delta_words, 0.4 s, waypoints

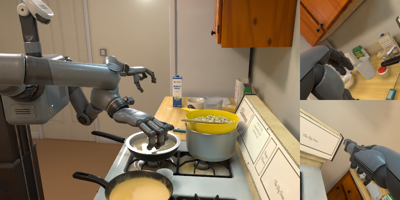R -6 331 663, 30 91 -30, 67 -42 -61, 0, tips 66 95 79, 27 81 104, 6 85 110, -16 79 105. L -23 303 1330, 42 88 23, -76 48 -43, 65, tips 17 -6 124, 27 -87 124, 6 -88 125, -13 -40 67. Base. Camera 1507, -1 28 96, 100 3 0

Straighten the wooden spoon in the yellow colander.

R right 67 up 17 away 125 tipnear 2 cw 2t500500500i500500500m500500500r500500500 L right 0 tipaway 0 close 1t500500500i500500501m500501500r500500500 B500500500
